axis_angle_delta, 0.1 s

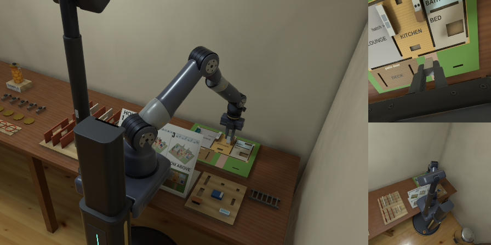R 515 -252 122, -1 0 -100, 2 -100 0, 17. Base. Camera -732 -497 1062, 76 30 -57, 42 -90 8

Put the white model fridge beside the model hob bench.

position: 5.4 1.5 0.0; rotation: 0.06 -1.00 -0.05 0.4; gripper: 0.0
base: 0.0 0.0 0.0
